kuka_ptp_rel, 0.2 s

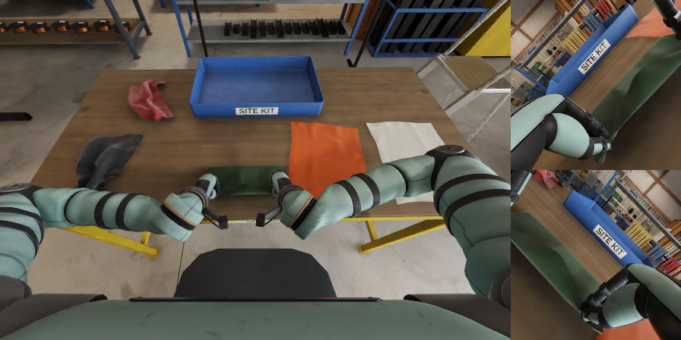R joints 60 40 -90 135 44 -116 144, 340 -55 43, 16 8 -98, 98 8 17, 0, tips 13 34 105, 18 41 105, 4 40 105. L joints 43 51 -78 141 36 -111 127, 335 116 42, 16 -5 -99, -98 7 -17, 0, tips 13 -33 105, 18 -42 105, 4 -39 105. Torso joints 303. Base. Head 0 55. Camera 99 1 556, 52 0 -86, 0 -100 0

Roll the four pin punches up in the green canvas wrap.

R: PTP_REL {A1 -0.78, A2 -0.84, A3 -1.70, A4 -0.24, A5 -1.32, A6 -0.80, A7 1.41}
L: PTP_REL {A1 -1.31, A2 -0.54, A3 -1.34, A4 -0.38, A5 -2.32, A6 0.07, A7 0.37}
SET_torso({t1 0.9})
